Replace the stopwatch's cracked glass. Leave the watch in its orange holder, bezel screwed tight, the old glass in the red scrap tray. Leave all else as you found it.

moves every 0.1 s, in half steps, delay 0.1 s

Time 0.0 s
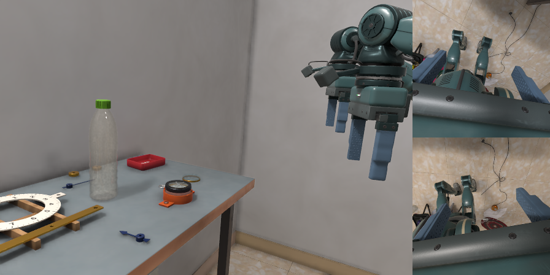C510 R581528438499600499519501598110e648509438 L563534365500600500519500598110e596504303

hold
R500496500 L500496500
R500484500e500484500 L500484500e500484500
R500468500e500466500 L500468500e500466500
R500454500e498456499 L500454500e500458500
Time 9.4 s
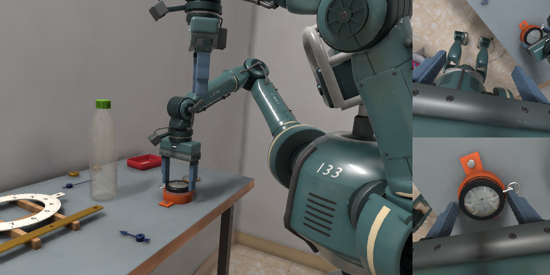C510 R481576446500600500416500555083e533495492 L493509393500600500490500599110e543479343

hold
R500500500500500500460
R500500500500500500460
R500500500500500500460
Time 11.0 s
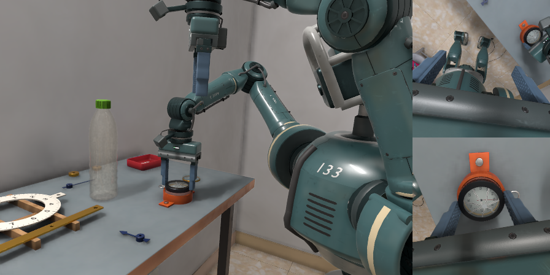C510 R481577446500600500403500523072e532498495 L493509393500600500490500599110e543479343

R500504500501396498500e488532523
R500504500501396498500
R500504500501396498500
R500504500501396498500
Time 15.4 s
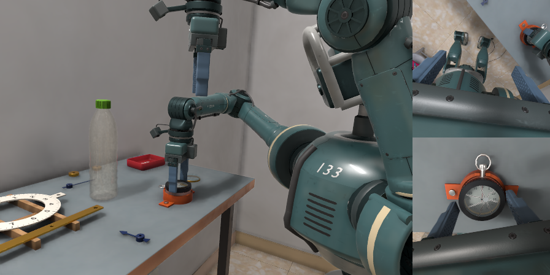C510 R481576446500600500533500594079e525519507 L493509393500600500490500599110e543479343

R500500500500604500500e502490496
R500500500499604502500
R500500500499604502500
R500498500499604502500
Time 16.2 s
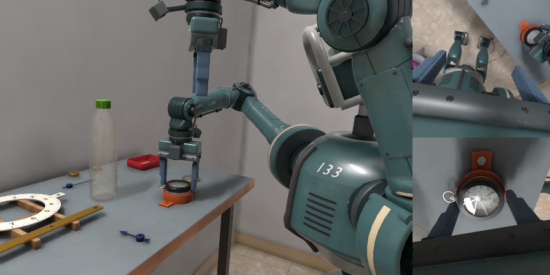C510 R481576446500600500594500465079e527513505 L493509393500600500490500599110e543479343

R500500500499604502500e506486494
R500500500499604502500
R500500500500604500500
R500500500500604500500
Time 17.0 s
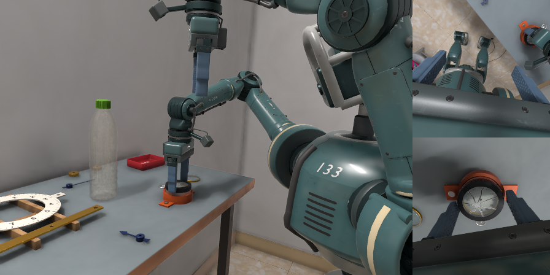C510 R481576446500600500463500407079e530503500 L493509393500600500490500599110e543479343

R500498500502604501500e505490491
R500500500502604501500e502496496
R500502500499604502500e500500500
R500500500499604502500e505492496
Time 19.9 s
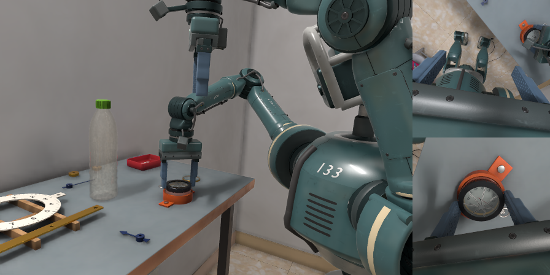C510 R481576446499600500410499455072e531502499 L493509393500600500490500599110e543479343

R500504500502396496500
R498504499502396496500e487524511
R498504499502396496500
R498504499504396497500
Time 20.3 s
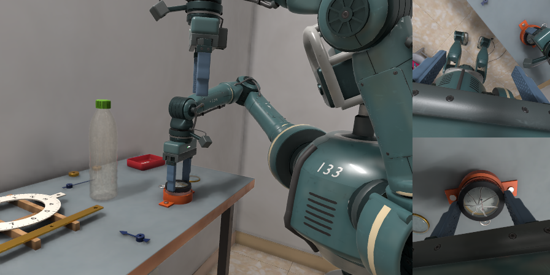C510 R481576446499600499469499405072e529508503 L494509393500600500490500599110e543479343

R498504499503396499500e488520505
R498504499501396498500
R498504499501396498500
R499504497503396499500
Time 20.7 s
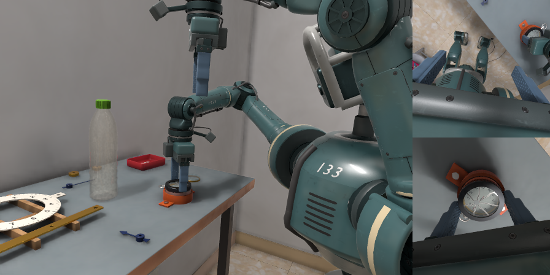C510 R481576446500600500546500411072e527512505 L493509393500600500490500599110e543479343

R499504497500396500500e492520507
R499504497500396500500
R499504497500396500500
R499504497501396498500e493518505
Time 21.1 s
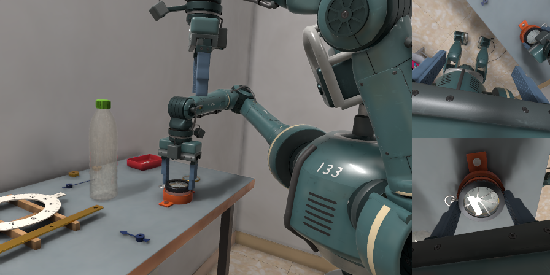C510 R481576446500600500596500471072e526516506 L493509393500600500490500599110e543479343

R499504497501396498500
R499504497498396499500
R499504497499396497500
R499504497501396498500e494514503
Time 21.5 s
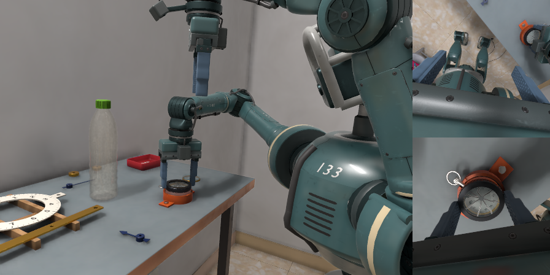C510 R481576446500600500588500547072e525519507 L493509393500600500490500599110e543479343

R501504498500396500500
R501504498500394500500
R501504498501394498500e495510502
R501504498501396498500
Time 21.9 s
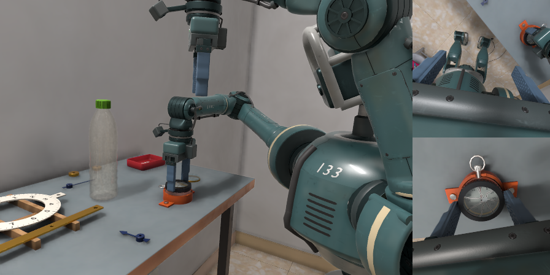C510 R481576446500600500527500596072e524521507 L493509393500600500490500599110e543479343

R501502498501396498500e500498500
R501502498500400500500
R501500498500416500500
R501500498500436500500
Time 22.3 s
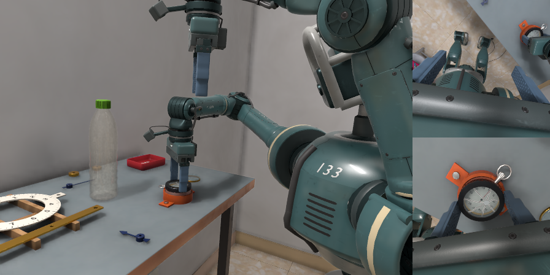C510 R481576446500600500454500589072e524522507 L493509393500600500490500599110e543479343

R501498498500466500500
R500496500500490500500
hold
hold
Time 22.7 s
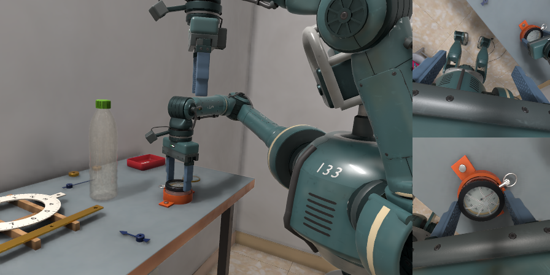C510 R481576446500600500435500576072e524522508 L493509393500600500490500599110e543479343

hold
R500492500
R500484500
R501478498
R501478498
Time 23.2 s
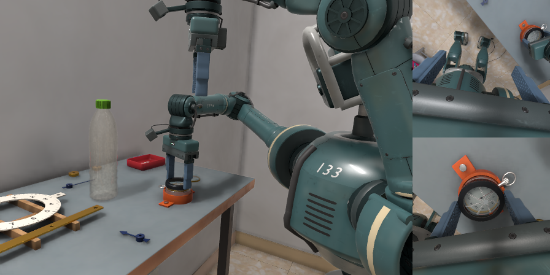C510 R481574446500600500435500576072e524521507 L493509393500600500490500599110e543479343

R500486500
hold
hold
R500500500
R499500502
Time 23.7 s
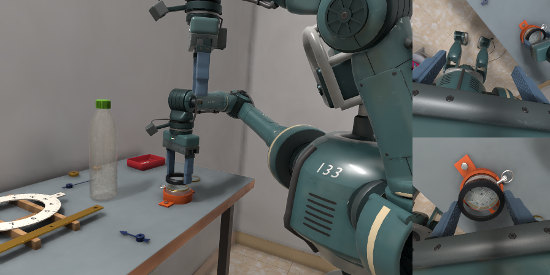C510 R481571446500600500435500576072e524520507 L493509393500600500490500599110e543479343

R491500513500504500500
R482500529500510500500
R473500542500516500500
R465500552500520500500
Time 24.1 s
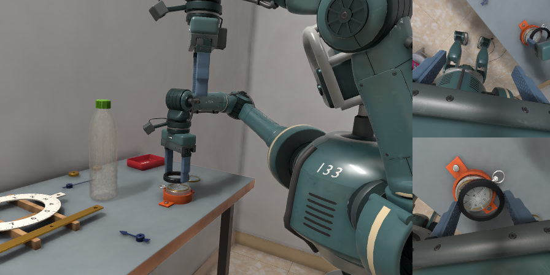C510 R478571450500600500439500580072e525521508 L493509393500600500490500599110e543479343

R460500560500522500500e508520514
R457500566500522500500
R457500567500522500500
R457500567502522501500
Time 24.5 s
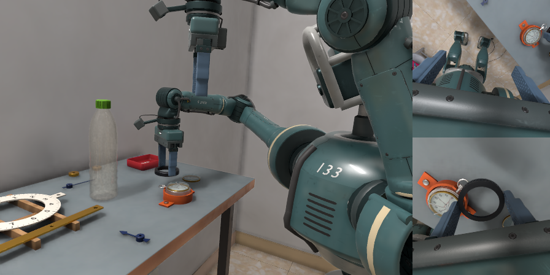C510 R469571463500600499454501589072e527524510 L493509393500600500490500599110e543479343

R457502566502522501500
R457508563502522501500
R463524555500522500500
R471540541500522500500
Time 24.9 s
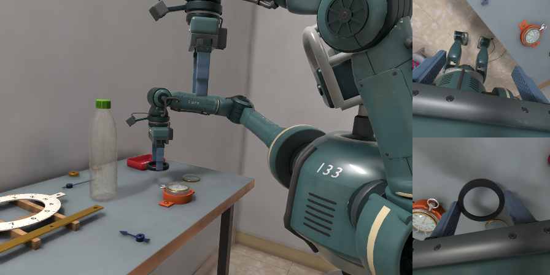C510 R460572478500600500469500595072e527525511 L493509393500600500490500599110e543479343

R485548524502522501500
R495546509502520501500
R500534500500518500500
R501522498500514500510
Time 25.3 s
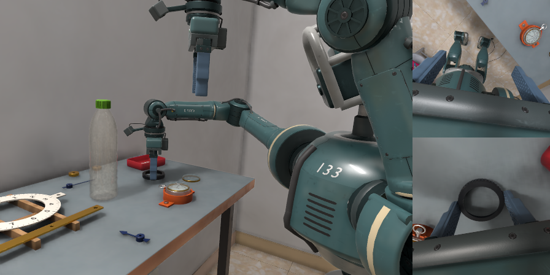C510 R457582482500600500485500599072e526528511 L493509393500600500490500599110e543479343

R500512500500506500506
hold
hold
hold
R500506500
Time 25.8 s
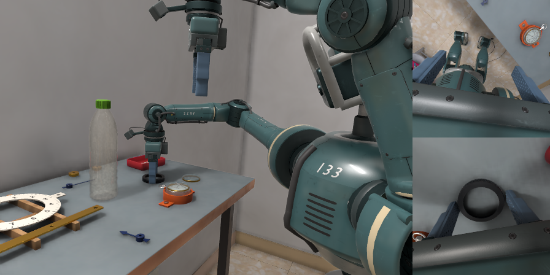C510 R457584482500600500490500599078e526529511 L493509393500600500490500599110e543479343

R500512500
R500510500
hold
hold
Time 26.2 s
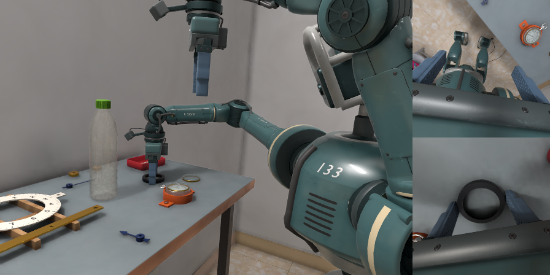C510 R457585482500600500489500599078e526529511 L493509393500600500490500599110e543479343

R500482500
R502458496502502501500
R511436481502506501500
R525430463500512500491
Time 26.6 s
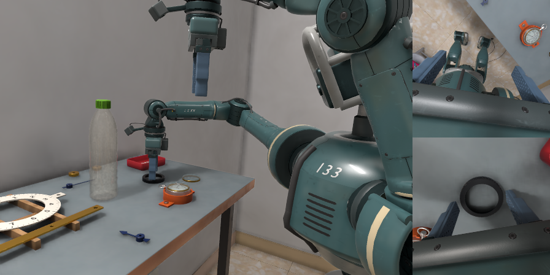C510 R457579481500600500491500600078e526527511 L493509393500600500490500599110e543479343

R539452441500518500500
R551482423500524500500
R557498417500526500500
R557500415500526500500
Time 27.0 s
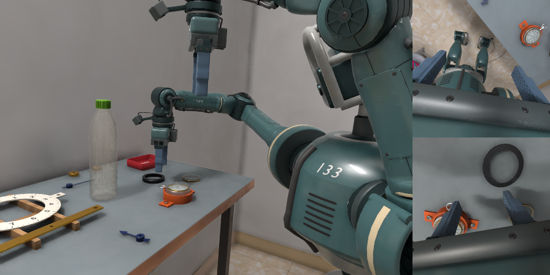C510 R466571467499600500506500600069e528522510 L493509393500600500490500599110e543479343

R555500416498524499500
R552500421498524499500
R541500438498520499500e490484485
R528502456498516499500
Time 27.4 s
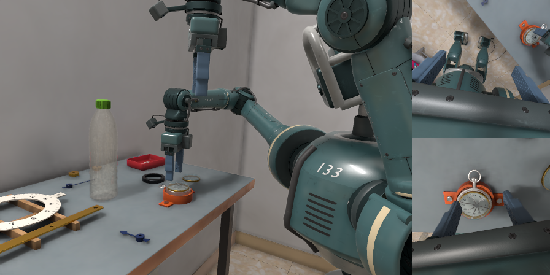C510 R478571450500600501524499597069e527517507 L493509393500600500490500599110e543479343

R515502476
hold
hold
hold
R499510502
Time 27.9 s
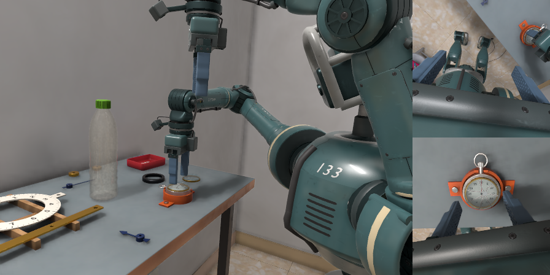C510 R481571446500600500529500596069e526516506 L493509393500600500490500599110e543479343

R499520502
R499522502
R500518500
R500514500
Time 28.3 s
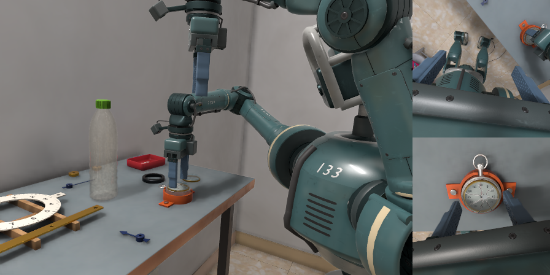C510 R481574446500600500529500596069e526517506 L493509393500600500490500599110e543479343

R500510500
hold
hold
R500500500500500500487
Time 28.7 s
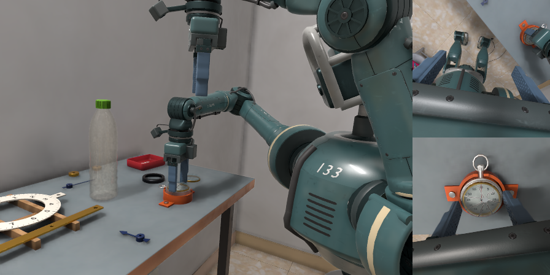C510 R481576446500600500529500596069e526517506 L493509393500600500490500599110e543479343

hold
hold
hold
hold
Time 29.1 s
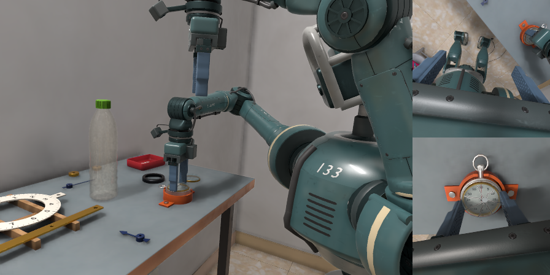C510 R481576446500600500529500596059e526517506 L493509393500600500490500599110e543479343

hold
R498478504500502500500
R493456512500506500500
R480458541500508500500
R464474574500510500500
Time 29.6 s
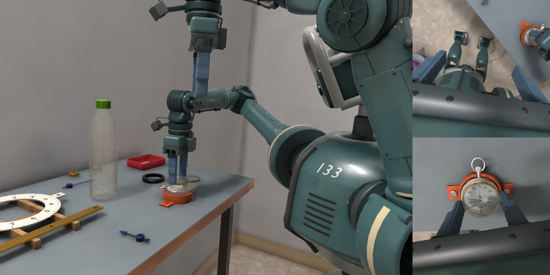C510 R480570448500600500532500595059e527516506 L493509393500600500490500599110e543479343

R456488590500510500500e518530526
R454496593502510501500
R454500593502510501500
R454500593500510500500
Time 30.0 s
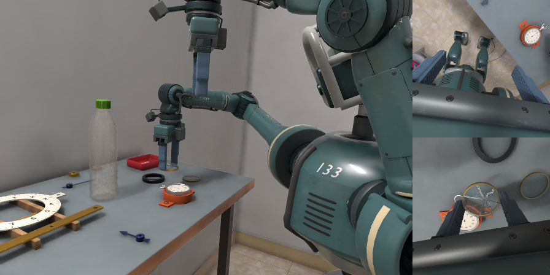C510 R470568468500600500539500592059e530521511 L493509393500600500490500599110e543479343

R453500595500510500500
R451500594502510501500
R452500592503510499500
R452500592503510499500e476504489
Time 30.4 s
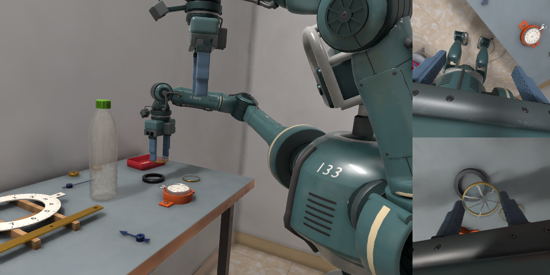C510 R459568489500600499546501589059e531523512 L493509393500600500490500599110e543479343

R454500593502510501500
R454502593502510501500
R454504589502510501500
R456508581502510501500
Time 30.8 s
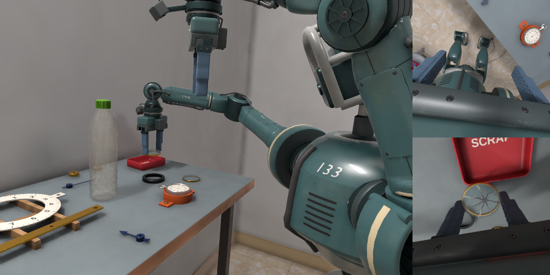C510 R449568509500600500553500585059e525523509 L493509393500600500490500599110e543479343

R467518557502508501500
R481526531502506501500
R492518511
R496506503
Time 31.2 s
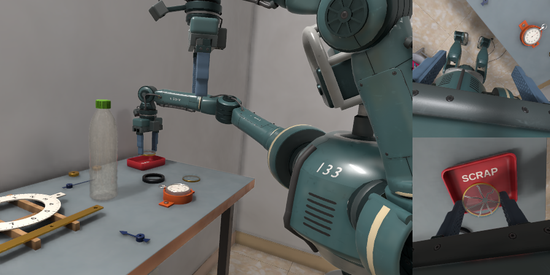C510 R444572520500600500558500582059e516525503 L493509393500600500490500599110e543479343

hold
hold
R498510504
R495520509
R495530509
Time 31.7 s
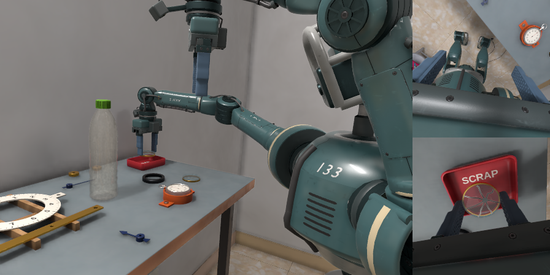C510 R443573521500600500557500582059e516525503 L493509393500600500490500599110e543479343

R494532506
R497532505
R499526502
R500518500
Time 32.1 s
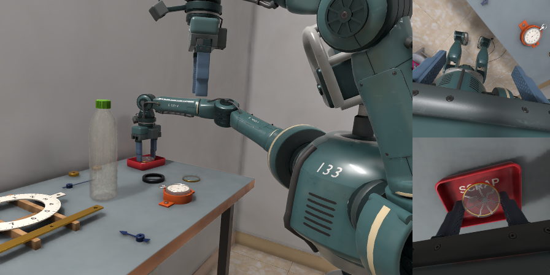C510 R442580522500600500558500582059e515528503 L493509393500600500490500599110e543479343

R500510500500500500510
R500506500
hold
hold
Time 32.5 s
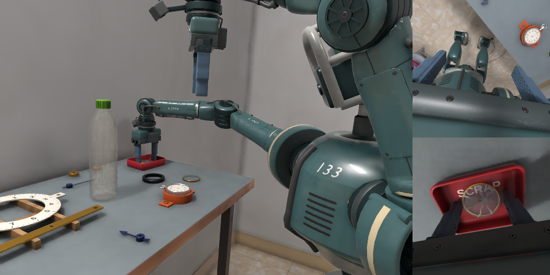C510 R442583522500600500558500582069e515529504 L493509393500600500490500599110e543479343

hold
hold
R500478500
R504454497
R517438486
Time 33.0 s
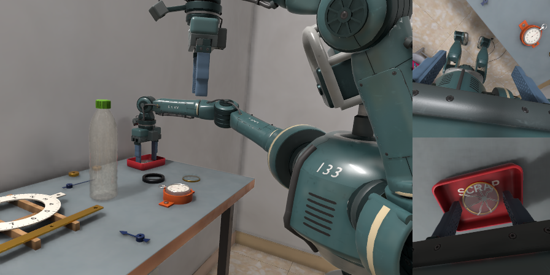C510 R442580522500600500558500582069e515528504 L493509393500600500490500599110e543479343

R535434473
R558454461
R573478449
R579494443
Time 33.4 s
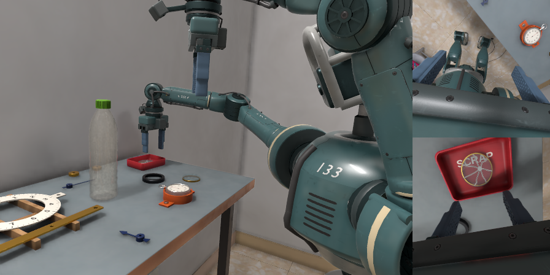C510 R452568515500600501557500582069e524523508 L493509393500600500490500599110e543479343

R580500441
R580502441
R582502442498500499500
R582504442
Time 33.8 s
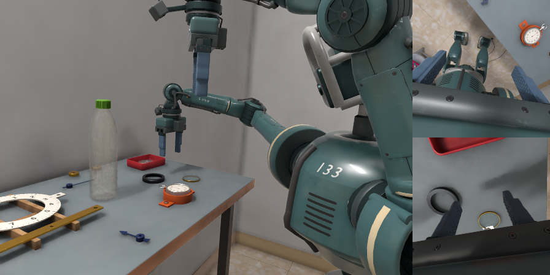C510 R470568502500600501557500582069e540528517 L493509393500600500490500599110e543479343

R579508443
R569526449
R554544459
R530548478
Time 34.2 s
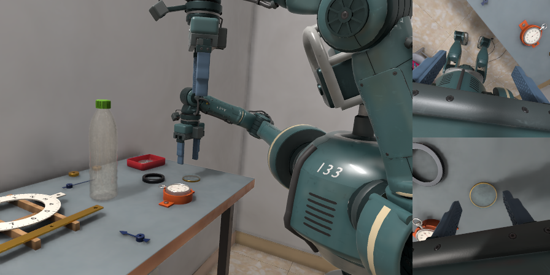C510 R486572491499600501557500582069e549540522 L493509393500600500490500599110e543479343

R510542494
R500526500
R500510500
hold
